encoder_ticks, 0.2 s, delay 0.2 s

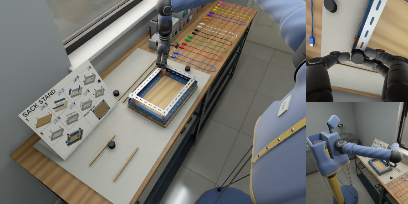R joints 93 68 -106 101 -77 -2 32, 685 -547 107, 0 0 -100, -3 100 0, 34, tips 0 -29 159, 15 28 160, -15 28 160. Torso joints 808. Base. Camera 369 443 987, 24 -59 -77, -94 -35 -2
3110,2819,840,3202,1174,2029,2407,34,0,-29,159,15,28,160,-15,28,160,808,0,0,2048

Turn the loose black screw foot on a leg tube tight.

3150,2814,788,3205,1193,2039,1901,34,0,-30,158,15,28,160,-15,27,160,806,0,0,2048
